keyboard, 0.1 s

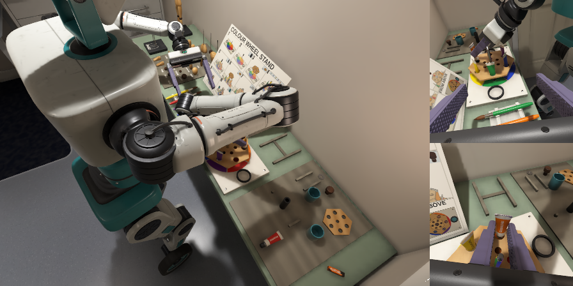R 117 690 505, 75 66 -2, -4 1 -100, 22. L -60 622 699, 34 47 -81, -92 0 -39, 128. Base. Camera 787, 2 82 58, 100 -2 0

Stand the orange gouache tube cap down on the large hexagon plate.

R> f6 x10
